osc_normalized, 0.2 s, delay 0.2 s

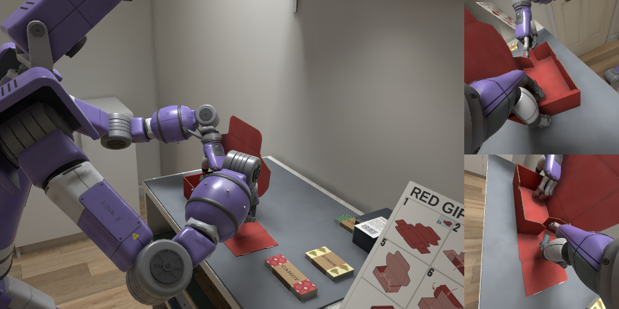R 486 -182 849, -9 -13 -99, 63 76 -15, 0, tips 31 83 87, 28 144 96, 5 40 64, -10 37 59. L 530 81 846, -17 5 -98, -7 99 7, 42, tips 15 -18 124, 21 -76 126, 4 -75 125, -12 -76 122. Base. Camera 40 -938 1411, 45 81 -37, 88 -48 2

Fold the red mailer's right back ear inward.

[0.071, 0.092, -0.001, -0.006, 0.000, -0.124, 0.99, 0.000, 0.000, 0.000, -0.024, -0.015, 0.019, 0.000, 0.000, 0.000, 0.000, 0.000, 0.000, 0.000, 0.000, 0.000, 0.000, 0.000, 0.000, 0.08, 0.000, 0.000, 0.000, 0.000, 0.000, 0.000, 0.000, 0.000, 0.000, 0.000, 0.000, 0.000, 0.000, 0.000, 0.000]
